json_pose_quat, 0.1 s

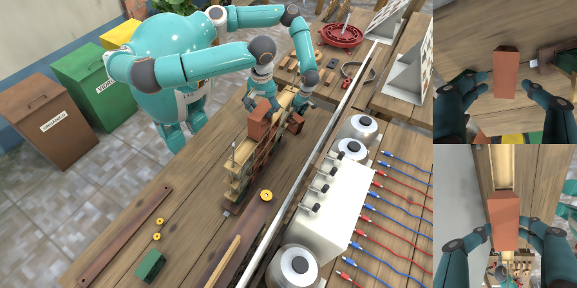R 499 -3 455, 2 13 -99, -98 -22 -5, 38, tips 0 -28 145, 12 28 146, -12 28 146. L 443 388 118, -8 4 -100, -12 -99 -3, 57, tips 0 37 145, 12 -37 147, -12 -37 147. Base. Camera 839 -498 1049, -46 40 -80, 68 73 -3
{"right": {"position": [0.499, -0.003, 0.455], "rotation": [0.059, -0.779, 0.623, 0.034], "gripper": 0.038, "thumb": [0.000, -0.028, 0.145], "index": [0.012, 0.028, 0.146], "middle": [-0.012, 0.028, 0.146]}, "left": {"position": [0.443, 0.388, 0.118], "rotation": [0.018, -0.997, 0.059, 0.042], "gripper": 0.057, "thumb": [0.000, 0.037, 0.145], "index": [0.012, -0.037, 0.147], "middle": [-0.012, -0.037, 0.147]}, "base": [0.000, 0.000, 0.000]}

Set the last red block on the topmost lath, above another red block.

{"right": {"position": [0.498, -0.004, 0.452], "gripper": 0.023, "thumb": [0.000, -0.007, 0.137], "index": [0.012, 0.010, 0.142], "middle": [-0.012, 0.010, 0.141]}, "left": {"position": [0.443, 0.388, 0.104], "rotation": [0.018, -0.997, 0.059, 0.041], "gripper": 0.053, "thumb": [0.000, 0.037, 0.146], "index": [0.012, -0.036, 0.147], "middle": [-0.012, -0.036, 0.147]}}
